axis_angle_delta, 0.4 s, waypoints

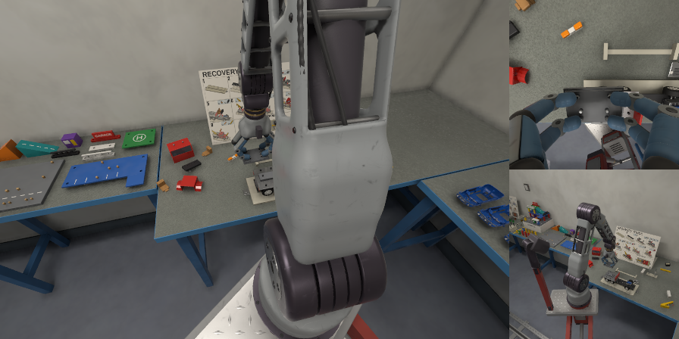R 613 -222 935, 1 0 -100, -49 -87 -1, 43, tips 18 -30 131, 18 29 130, -18 26 130, -18 -27 131. Base. Camera 259 134 1400, 48 -48 -73, -71 -70 0

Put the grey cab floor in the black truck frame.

position: -5.4 -4.7 0.0; rotation: 0.00 0.01 -1.00 42.3; gripper: 2.8; thumb: 0.0 0.2 0.0; index: 0.0 -0.5 -0.2; middle: 0.0 -0.4 -0.1; ring: 0.0 0.5 -0.2
base: 0.0 0.0 0.0
